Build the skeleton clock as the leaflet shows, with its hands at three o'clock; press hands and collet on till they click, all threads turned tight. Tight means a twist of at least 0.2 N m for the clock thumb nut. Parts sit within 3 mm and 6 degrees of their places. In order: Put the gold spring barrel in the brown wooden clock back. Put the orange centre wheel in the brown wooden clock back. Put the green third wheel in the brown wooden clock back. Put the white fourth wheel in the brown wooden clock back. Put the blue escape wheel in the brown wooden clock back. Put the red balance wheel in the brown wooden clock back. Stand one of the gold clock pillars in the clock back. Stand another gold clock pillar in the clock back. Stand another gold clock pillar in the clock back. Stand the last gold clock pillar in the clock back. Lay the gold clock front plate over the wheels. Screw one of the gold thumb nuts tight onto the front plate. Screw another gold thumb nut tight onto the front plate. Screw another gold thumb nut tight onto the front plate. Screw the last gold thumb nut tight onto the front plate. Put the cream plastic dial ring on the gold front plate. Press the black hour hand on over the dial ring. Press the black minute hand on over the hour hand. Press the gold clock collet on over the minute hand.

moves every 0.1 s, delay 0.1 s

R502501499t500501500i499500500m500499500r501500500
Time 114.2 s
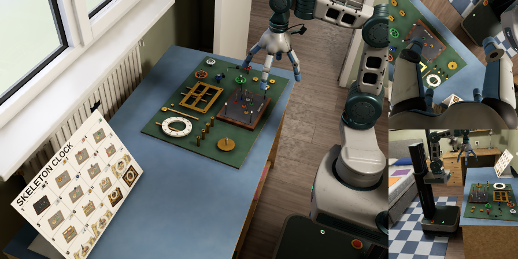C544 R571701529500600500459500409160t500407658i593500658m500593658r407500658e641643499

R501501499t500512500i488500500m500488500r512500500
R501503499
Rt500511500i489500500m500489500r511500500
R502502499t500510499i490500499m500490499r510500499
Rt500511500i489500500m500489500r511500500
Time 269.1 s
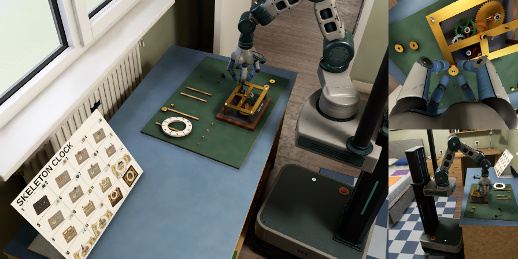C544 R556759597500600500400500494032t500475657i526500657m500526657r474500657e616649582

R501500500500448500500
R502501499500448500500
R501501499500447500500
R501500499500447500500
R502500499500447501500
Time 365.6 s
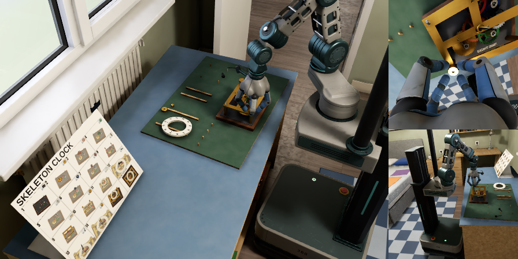C544 R562760547500600500600500492031t500475657i525500657m500525658r475500657e615646566

R501502499500502500500t500505500i496500500m500495500r504500500
R501501499500523500500t500505500i496500500m500496500r504500500
R501501499500543500500t500499500i496500500m500501500r499500500
R501501499500553500500t500501499i499500499m500498499r501500499
R501501499500556500500t500506497i492500496m500490495r509500496e493506500
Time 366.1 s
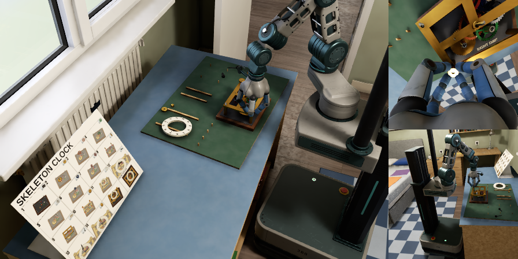C544 R562761547500600500595500470021t500480658i520500658m500520658r479500658e614646566

R501500499500555500500t500512495i485500492m500481491r518500492
R501500499500555500500t500514493i479500489m500477488r521500489
R501500499500555500500i480500489
R501500499500555500500
R501500499500555500500
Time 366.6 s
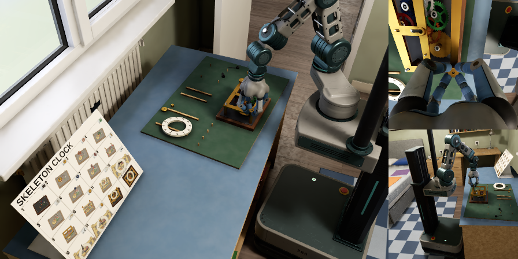C544 R562761547500600500525500403018t500482657i518500657m500519657r481500657e615647565

R501500499500555500500e493507500
R501500499500555500500
R501500499500555500500
R500500499500555500500
R500500499500555500500
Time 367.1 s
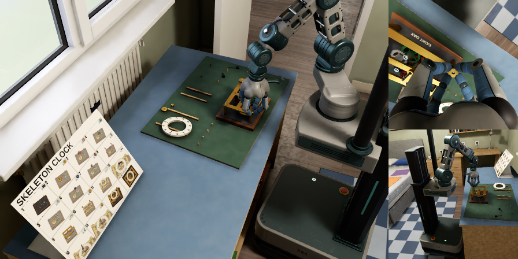C544 R562761547500600500432500427018t500482657i518500657m500519657r481500657e616648565

R500500500500555500500
R501500500500555500500e493507500
R501500500500556500500
R501500500500556500500
R501500500500555500500
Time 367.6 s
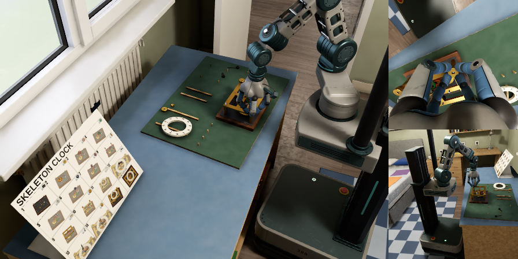C544 R562761546500600500402500519018t500482657i518500657m500519657r481500657e617649564

R501500500500555500500
R501500500500555500500
R501500500500556500500e494507501
R501500500500556500500
R502500500500556500500
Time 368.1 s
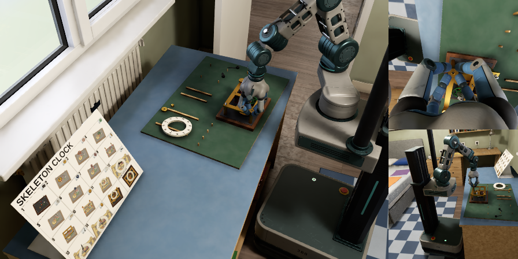C544 R562761546500600500463500593018t500482657i518500657m500519657r481500657e618650564

R502500500500555500500
R502500500500556500500
R502500500500556500500e494508500
R502500500500553500500
R503500499500534500500
